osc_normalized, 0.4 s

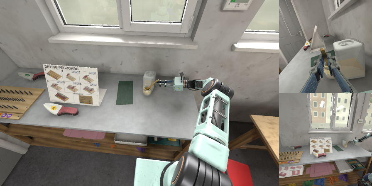R 653 63 141, 8 99 -13, 100 -8 0, 12. Base. Head 6 49. Camera -2 143 760, 66 7 -75, 10 -99 0

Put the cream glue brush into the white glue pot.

[-0.001, -0.005, -0.012, 0.022, 0.002, 0.004, 0.42, 0.000, 0.000, 0.000, 0.000, 0.000]
